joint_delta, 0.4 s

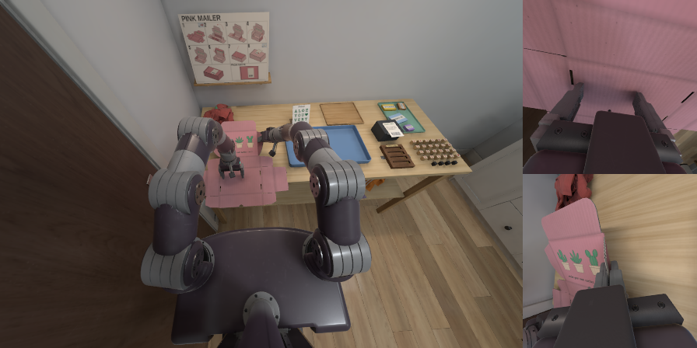R joints -4 51 45 38 73 29 -64, 666 -39 903, 49 50 -71, 24 -86 -45, 7. L joints -9 55 20 77 0 30 9, 493 117 828, -5 1 -100, 0 -100 -1, 92. Torso joints 758. Base. Camera 13 -4 1619, 52 -3 -85, -6 -100 0

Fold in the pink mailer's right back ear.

R500502499498499498499493 L501525502483506488494500 B500500500
